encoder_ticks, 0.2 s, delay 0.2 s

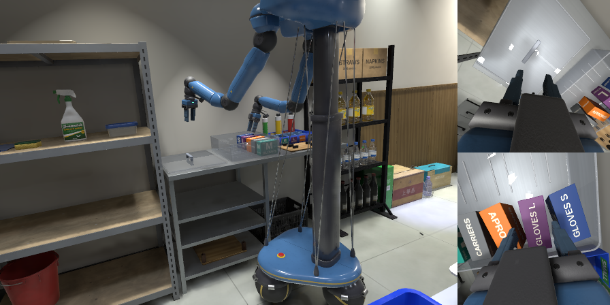R joints 4 15 88 19 -96 -67, 557 -174 939, 13 32 -94, 92 -40 0, 69. L joints 8 34 85 0 -110 0, 642 299 1076, 17 2 -99, 14 -99 0, 42. Torso joints 788. Base. Camera -793 1299 1234, 72 -66 -22, -68 -72 -7
2091,2219,3054,2264,954,1286,69,2144,2438,3015,2049,802,2047,42,788,0,0,2048

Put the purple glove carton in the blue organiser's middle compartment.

2078,2230,3029,2263,964,1277,69,2145,2438,3014,2049,802,2047,42,788,0,0,2048
